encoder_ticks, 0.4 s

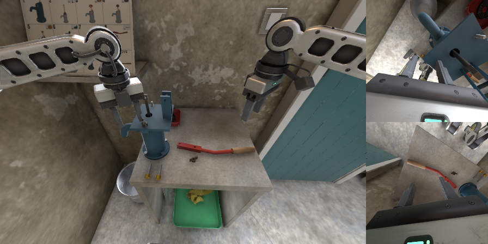R joints 98 43 -86 95 97 -99 11, 466 -198 243, 0 0 -100, -66 75 0, 60. L joints 98 46 -87 105 -82 97 -88, 429 187 227, -1 0 -100, 53 -85 0, 48. Torso joints 352. Base. Head 3 41. Camera 124 5 493, 75 4 -66, 5 -100 0
3168,2539,1072,3127,3155,916,2177,60,3166,2574,1055,3244,1117,3152,1043,48,352,0,0,2048,2080,2518

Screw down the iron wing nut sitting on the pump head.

3169,2539,1072,3127,3155,916,2177,60,3165,2523,1055,3219,1112,3147,1101,48,352,0,0,2048,2080,2516
